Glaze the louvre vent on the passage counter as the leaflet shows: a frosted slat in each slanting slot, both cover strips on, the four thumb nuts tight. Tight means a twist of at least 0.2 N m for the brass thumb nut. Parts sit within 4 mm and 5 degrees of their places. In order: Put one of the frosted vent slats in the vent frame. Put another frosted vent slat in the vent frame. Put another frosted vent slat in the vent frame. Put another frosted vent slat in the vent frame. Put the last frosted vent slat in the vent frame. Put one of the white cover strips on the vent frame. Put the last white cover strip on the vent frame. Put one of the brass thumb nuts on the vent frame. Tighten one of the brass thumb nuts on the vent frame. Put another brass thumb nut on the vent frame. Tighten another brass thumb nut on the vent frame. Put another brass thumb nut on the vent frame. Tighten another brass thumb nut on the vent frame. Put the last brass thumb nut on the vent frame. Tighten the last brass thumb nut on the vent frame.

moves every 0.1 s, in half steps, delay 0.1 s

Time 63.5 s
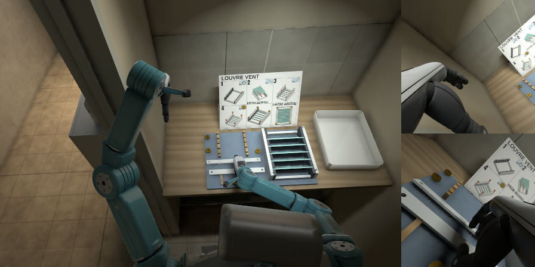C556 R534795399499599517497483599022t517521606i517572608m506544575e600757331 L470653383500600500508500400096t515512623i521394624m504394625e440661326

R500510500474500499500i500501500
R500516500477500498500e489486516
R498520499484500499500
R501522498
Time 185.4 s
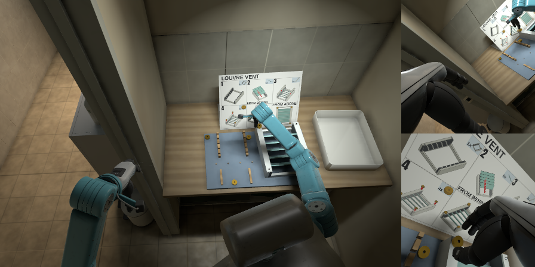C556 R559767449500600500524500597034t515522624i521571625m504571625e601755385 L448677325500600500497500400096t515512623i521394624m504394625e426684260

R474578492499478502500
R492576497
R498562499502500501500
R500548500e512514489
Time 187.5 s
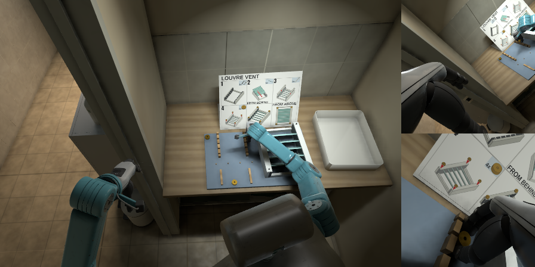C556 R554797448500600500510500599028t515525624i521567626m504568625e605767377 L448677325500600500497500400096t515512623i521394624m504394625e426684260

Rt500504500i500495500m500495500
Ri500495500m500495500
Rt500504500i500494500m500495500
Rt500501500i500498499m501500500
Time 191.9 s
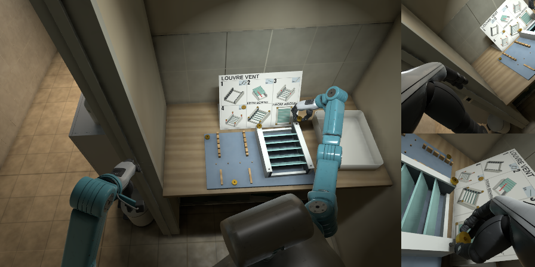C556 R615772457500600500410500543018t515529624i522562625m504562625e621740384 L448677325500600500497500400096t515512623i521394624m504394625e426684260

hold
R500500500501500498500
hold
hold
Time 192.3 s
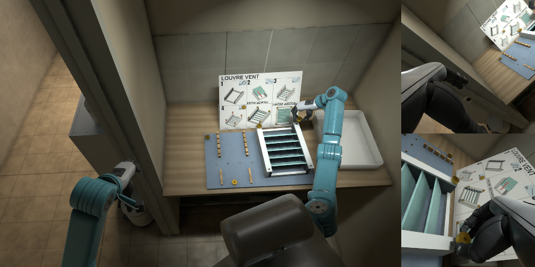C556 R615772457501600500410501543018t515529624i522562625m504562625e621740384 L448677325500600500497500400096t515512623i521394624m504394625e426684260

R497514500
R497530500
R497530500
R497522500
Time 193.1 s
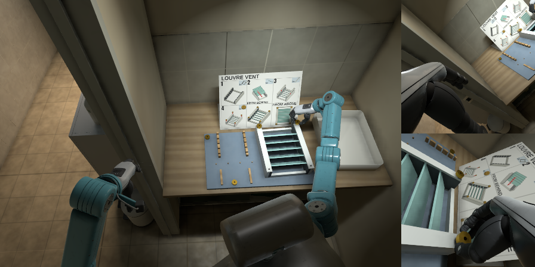C556 R615779457501600500410500543018t515529624i522562625m504562625e621743383 L448677325500600500497500400096t515512623i521394624m504394625e426684260

hold
R500480500
R501458498
R503446500
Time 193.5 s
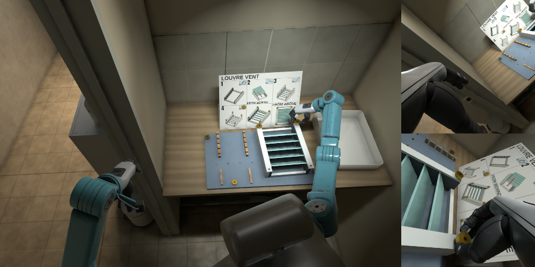C556 R615777457501600500410501543018t515529624i522562626m504562625e621743383 L448677325500600500497500400096t515512623i521394624m504394625e426684260

R503454500
R500484500499498502500
R500514500
R500518500
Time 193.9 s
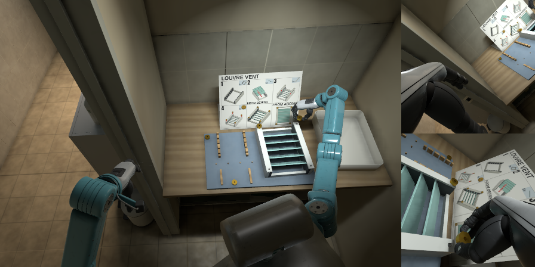C556 R615770457500600499409500542018t515529624i522562626m504562625e621739384 L448677325500600500497500400096t515512623i521394624m504394625e426684260

Ri499491497m501497499
hold
hold
R497516500
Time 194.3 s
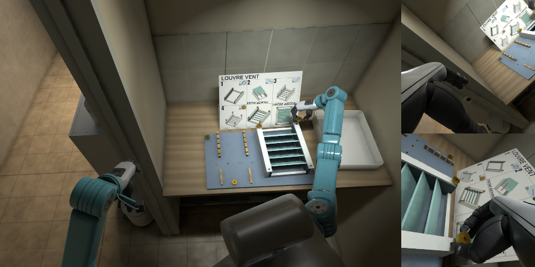C556 R615772457500600500409500542019t515529624i522562625m504563625e621739384 L448677325500600500497500400096t515512623i521394624m504394625e426684260

R497530500
R498530499502502501500
R498522499
R500518500
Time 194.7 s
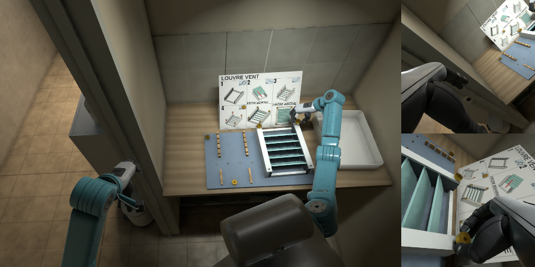C556 R615778457500600500410500543019t515529624i522562625m504563625e621743383 L448677325500600500497500400096t515512623i521394624m504394625e426684260

R500516500
hold
hold
hold
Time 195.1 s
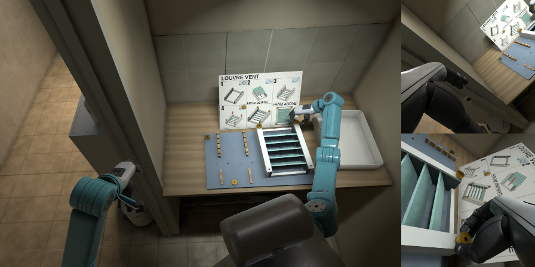C556 R614780457499600500410499543018t515529624i521562625m504563625e621744383 L448677325500600500497500400096t515512623i521394624m504394625e426684260

hold
R499502502498532499500
R499502502498564499500
R499500502500582500500e512584455
R500500503500596500500
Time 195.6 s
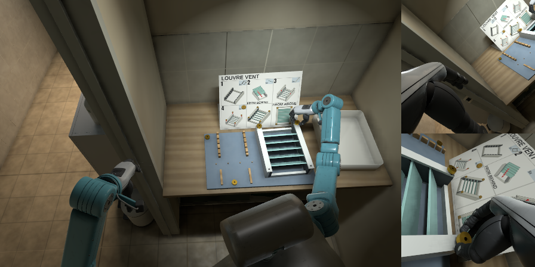C556 R614780457500600500426500567018t515529624i521562625m504563625e624756376 L448677324500600500497500400096t515512623i521394624m504394625e426684260

R500502503500606500500
R500502503500610500500e474552477
R500502503502612501500
R500502503500612500500
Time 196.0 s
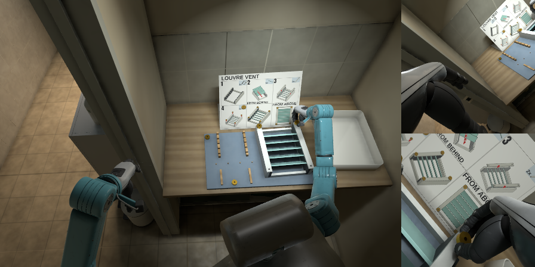C556 R614780457500600500484500599018t515529624i522562625m504563625e621765372 L448677324500600500497500400096t515512623i521394624m504394625e426684260

R500500503500612500500
R502500504500612500500
R502502504500612500500
R503502502498612499500
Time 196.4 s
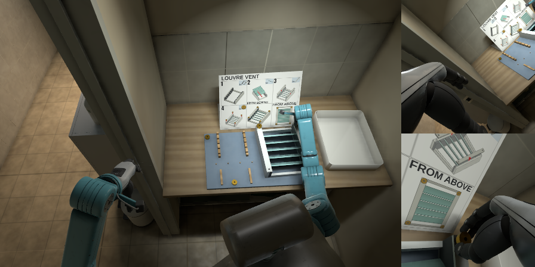C556 R614780458499600500561500579019t515529624i522561625m504563625e610767375 L448677325500600500497500400096t515512623i521394624m504394625e426684260

R502500501500598497500
R502500501500558497500
hold
Rt503511497i499493498
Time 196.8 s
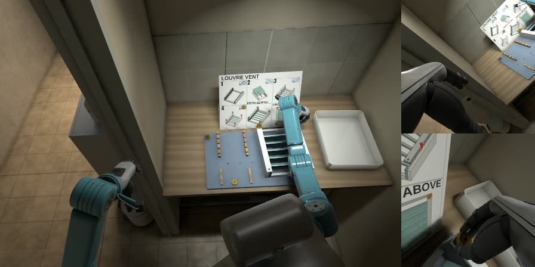C556 R615780458500600500597500524019t514529624i521561625m504563625e597758384 L448677325500600500497500400096t515512623i521394624m504394625e426684260

R500500500
Rt502508499i499496499m500497500
Rt500502500i500499500m500499500
Rt500499500i501500500m500501500
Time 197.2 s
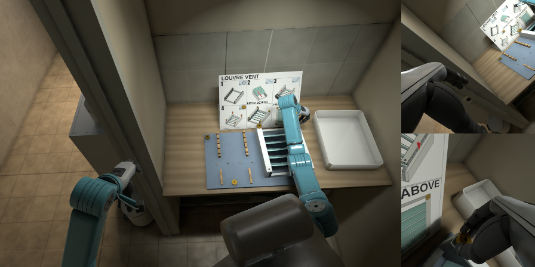C556 R615780458500600500597500524021t514527624i522562626m504564625e597758384 L448677325500600500497500400096t515512623i521394624m504394625e426684260

Rt500499500i500501500m500502500
Rt500498500i500502500m500502500
Rt500498500i500503500m500503500
Rt500496500i500504500m500504500
Rt500497500i500505500
Ri500504500m500503500
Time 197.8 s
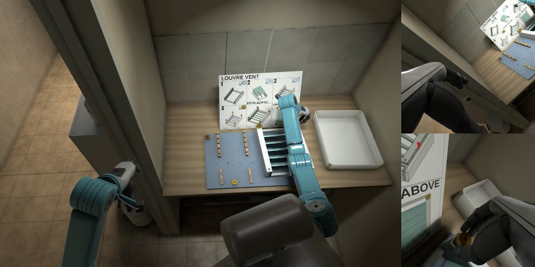C556 R615780458500600500597500524028t514524624i522566625m504568625e597758384 L448677325500600500497500400096t515512623i521394624m504394625e426684260

Rt501500500i500503500
R500500500500486500500t501501500i500501500m500500499
R501500498500446500500m500499500
R501498496500408500500
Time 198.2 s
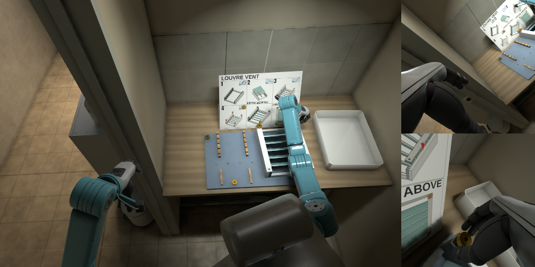C556 R614780458500600500595500533030t515524624i522569625m504569625e597759383 L448677325500600500497500400096t515512623i521394624m504394625e426684260

R501498496500392500500
R501498498500388500500
R500500500500388500500
R500500500499388502500
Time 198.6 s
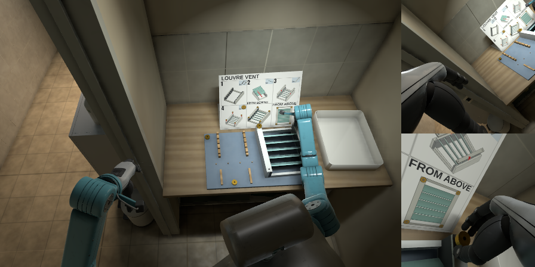C556 R614780458501600500535500594030t515524624i522569625m504568625e614768373 L448677325500600500497500400096t515512623i521394624m504394625e426684260

R500500500499388502500
R500498500500388503500
R501500498500388503500
R503498500500394503500t500503500i500496500m500497500
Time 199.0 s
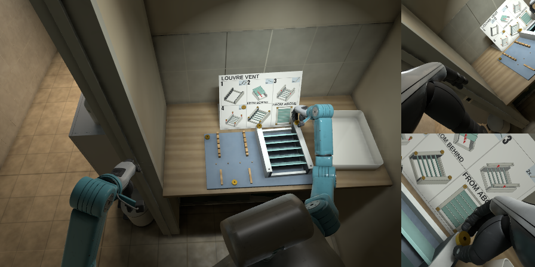C556 R614780458501600500464501593030t515524624i522569625m504568625e622764372 L448677325500600500497500400096t515512623i521394624m504394625e426684260

R502498501502410501500i499498500m500499500
R500500500502424501500t501500500
R500500500500438500500t500503500i500497500m500497500
R502498501500488500500t500503499i500497499m500498499
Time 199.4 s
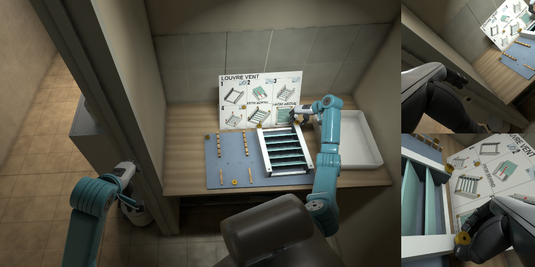C556 R615780457500600500413500550026t515526624i521567626m504567625e622746382 L448677325500600500497500400096t515512623i521394624m504394625e426684260

R500500500500540500500t500508498i500494498m500497499
R498502499500566500500t501511497i500493498m500497499
R498500499500582500500
R499500502500600500500e498566462
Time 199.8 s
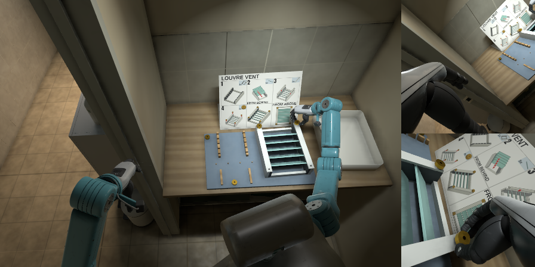C556 R615780457501600500440501580020t514529623i522564625m504563624e625758375 L448677325500600500497500400096t515512623i521394624m504394625e426684260

R499500502502610501500t503510498
R499500502502612501500i499493499m500498500
R499500502500612500500
R499500502499612502500i499493498
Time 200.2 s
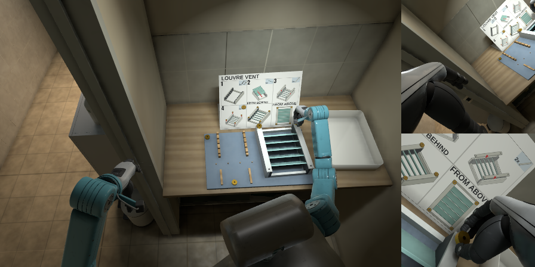C556 R615780457500600500517500599019t514529624i521564625m504563625e620767371 L448677324500600500497500400096t515512623i521394624m504394625e426684260

R499502502500612500500
R499502502498612499500t503508498i500495498
R500500503498612499500t501504500i500498500m500499500
R499500502498606499500t500499500i500501501m500501500
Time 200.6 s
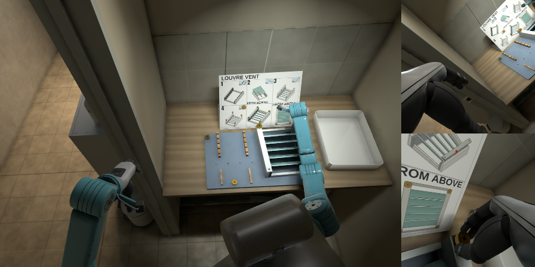C556 R615780458499600500584501555020t514528624i522563625m504562625e606763379 L448677324500600500497500400096t515512623i521394624m504394625e426684260

R500500500500540497500t500499500i500502501m500502500
R500500500500452497500t500498500i500503500m500503500
R501502498498402499500t500497500i500503500m500503500
R501500498500390500500i500503500
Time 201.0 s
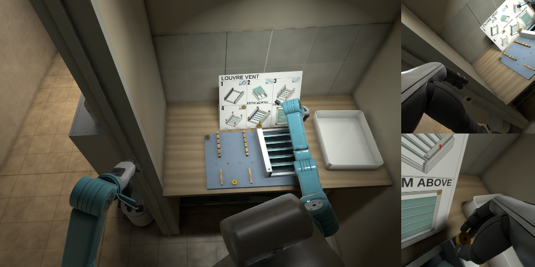C556 R615780458500600500581500558024t514526624i521565626m504565625e604763380 L448677325500600500497500400096t515512623i521394624m504394625e426684260

R500500500500386500500i500502500
R500498500500386500500t501500500i500502500m500502500
R500498500499388502500m500502500
R500498500499388502500t501500500
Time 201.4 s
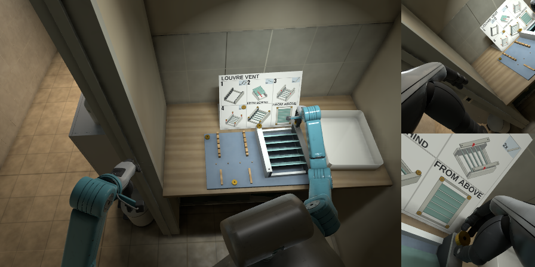C556 R614780458501600500503500600028t514525624i521568626m504568625e621766371 L448677325500600500497500400096t515512623i521394624m504394625e426684260

R500500500499386502500
R502498501502388501500t501502500i500497499m500499500
R502498501500402503500m500499500
R502498501500418503500t501506499i499495499m500498500
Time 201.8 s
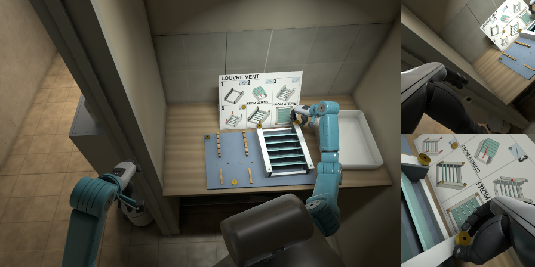C556 R615780458501600500432501573026t515526624i521567625m504568625e625755376 L448677325500600500497500400096t515512623i521394624m504394625e426684260

R500498500500428500500t500503500i500498500m500497500
R500498500500466500500t500502500i499500500m500499500
R500498500500522500500t500505499i500498500m500499500
R500500500500558500500t500510497i500495498m500499499
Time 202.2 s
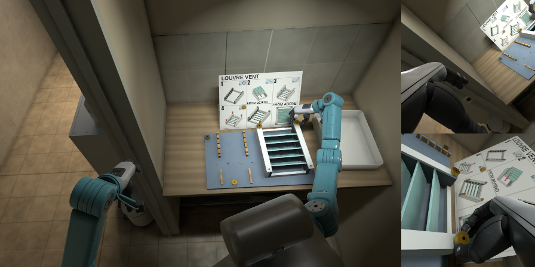C556 R615780458500600500414500552024t516527624i521565625m504566625e623745381 L448677325500600500497500400096t515512623i521394624m504394625e426684260

R500500500500576500500t500511497m500498499e518570457
R500500500500594500500t502511497i500493498m500497499
R499500502502606501500t502510498
R499500502502610501500e477548481
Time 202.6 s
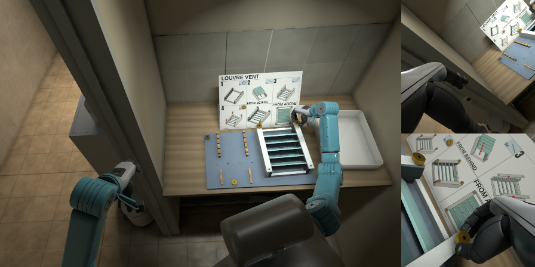C556 R615780457500600500468500595020t514530624i522564625m504564624e626762371 L448677325500600500497500400096t515512623i521394624m504394625e426684260

R499500502500612500500t503510498
R499500502500612500500
R499500502500612500500
R500500503500614500500
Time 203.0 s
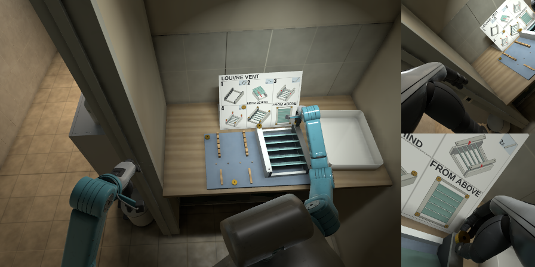C556 R615780457499600500547500588019t515530624i522564625m504563624e617766373 L448677324500600500497500400096t515512623i521394624m504394625e426684260

R500500503498614499500t502506499i499497499
R500500503498612499500t500501500i500499500
R499500502500592497500t500499500i500501500m500501500
R500498500500548497500i500502500m500502500
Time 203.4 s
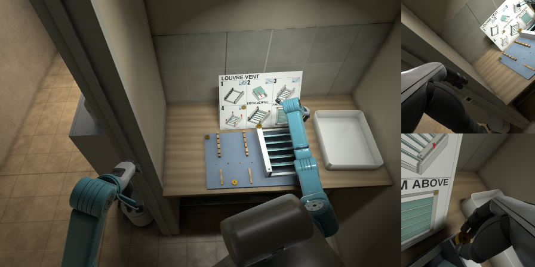C556 R615780458499600501593501536021t514528624i521564625m504563624e604761381 L448677325500600500497500400096t515512623i521394624m504394625e426684260

hold
R500500500498502499500i500501500
Ri500499500
hold
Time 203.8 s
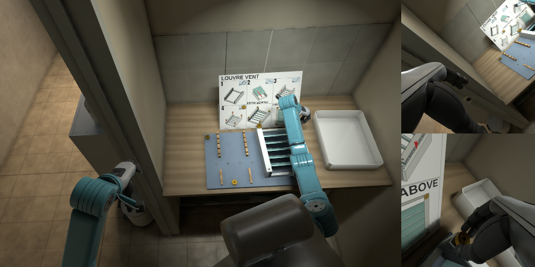C556 R615780458500600500597500523024t514527624i521566625m504565624e599757384 L448677325500600500497500400096t515512623i521394624m504394625e426684260

R500500500500478500500t501500499i500501500m500502500
R500500500500436500500t501499499
R500502500500402500500m500501500
R500500500500390500500t500499500
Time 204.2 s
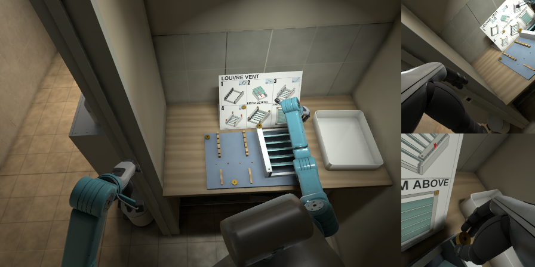C556 R614780458500600500580500560025t515526623i521566625m504567624e607764378 L448677325500600500497500400096t515512623i521394624m504394625e426684260

R498500499500388500500e579520457
R498498499500388500500
R501498498499388502500t500499500i500501500m500501500
R501498498499388502500t500499501m500502501
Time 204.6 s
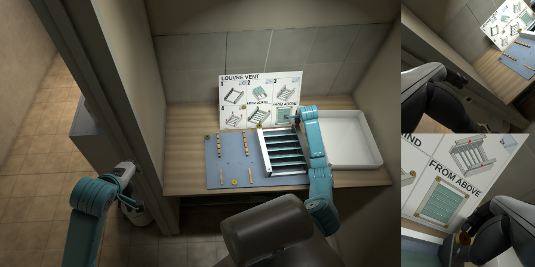C556 R614780458501600500521500598026t515526624i521567625m504567624e619766372 L448677325500600500497500400096t515512623i521394624m504394625e426684260

R502500501500388503500i500502501
R502498501500388503500
R502498501500396503500t500503500i500497500m500497500
R500498500502412501500t501505499i500498499m500499500
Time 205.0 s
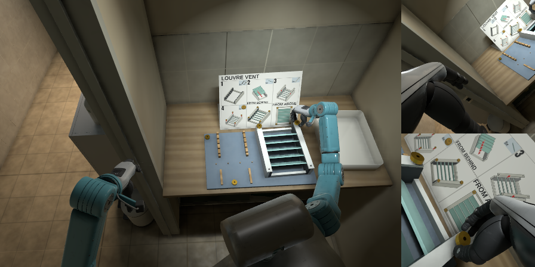C556 R614780458501600499436501577028t515525624i521568626m504568625e627755375 L448677325500600500497500400096t515512623i521394624m504394625e426684260

R500498500502424501500t500502500i500498500
R502498501500446500500
R500500500500498500500t500505499i500498500m500499500
R500500500500546500500t501509498i499495499m500497500
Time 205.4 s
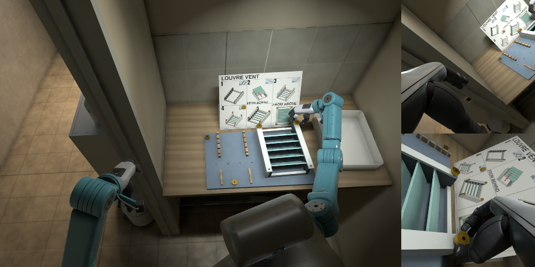C556 R614780458500600500413500549026t515526625i521566625m504567625e623745381 L448677325500600500497500400096t515512623i521394624m504394625e426684260

R500500500500570500500t501512497i499493498m500496499e526570455
R497500500500588500500
R497500500500602500500t502511497i500493498m500497499e503562461
R497500500502610501500
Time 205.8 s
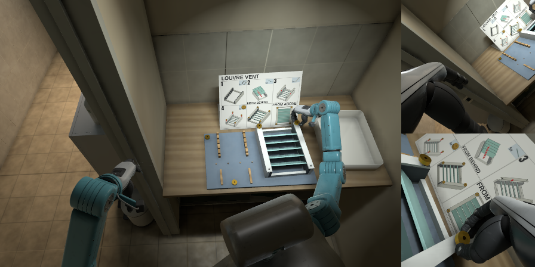C556 R615780457501600499461501592020t513529624i521564625m504563624e628760372 L448677325500600500497500400096t515512623i521394624m504394625e426684260

R499500502502612501500
R499500502500612500500
R498500503500612500500t504510498
R498500503501612498500
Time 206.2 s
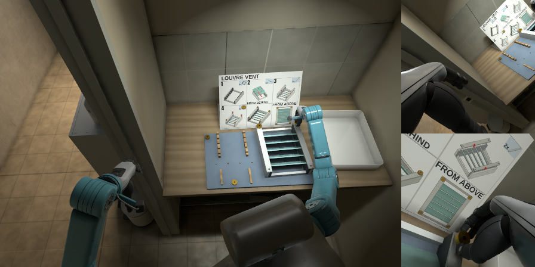C556 R615780457499600500540501592019t513530624i521564625m504563624e620765372 L448677324500600500497500400096t515512623i521394624m504394625e426684260

R499500502500612497500t503508498i499495499m500499500
R499500502498612499500t501503499i500499500m500499500
R499500502498598499500t500500499i500501500m500501500
R499500502500522497500t500499500
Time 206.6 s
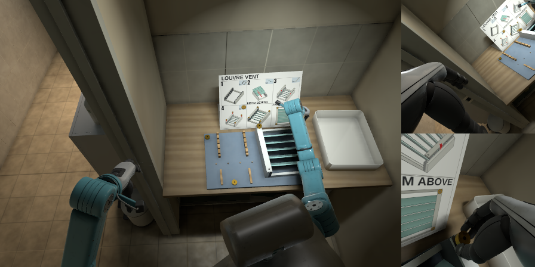C556 R615780458499600500590501544020t512529624i521564625m504563624e608762379 L448677325500600500497500400096t515512623i521394624m504394625e426684260

R499500502500440497500t501499500i500502500m500502500
R500500500501398498500t501498500i500502500m500502500
R501498498500388500500
R501498498500386500500i500501500
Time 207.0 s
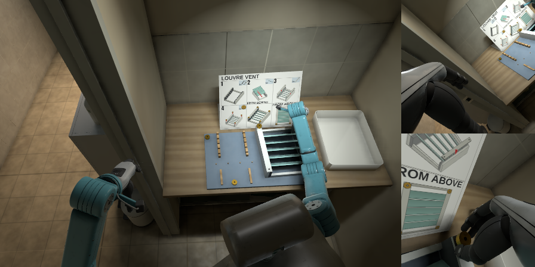C556 R614780458500600500565500576025t513527624i521567625m504566625e612764377 L448677325500600500497500400096t515512623i521394624m504394625e426684260

R500498500500388500500m500501500
R500500500500388500500t501499500i500501500m500502500
R502500501499388502500
R502500501499388502500t502499501
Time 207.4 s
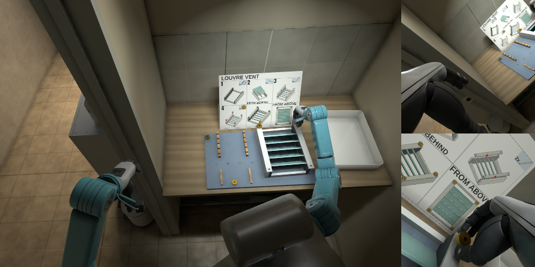C556 R614780457501600500489500599027t513526623i521568625m504567625e625764370 L448677325500600500497500400096t515512623i521394624m504394625e426684260

R502498501502390501500t502501501i500498500m500498501
R502498501502404501500t501501500i500499500m501500500
R502498501499420502500t501506499i500496499m500498500
R500500500500432500500t500501500i500497500m500497500
